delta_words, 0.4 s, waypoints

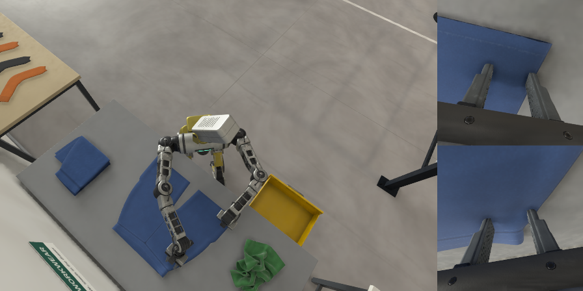R -172 1399 -54, -33 85 -42, 79 0 -62, 45. L 120 1402 158, 0 100 0, 78 0 -62, 45. Base. Camera 2217, 5 91 42, 100 -6 0

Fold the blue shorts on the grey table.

R left 1 down 4 near 1 tipaway 0 close 8 L down 4 tipaway 0 close 10 B500500500
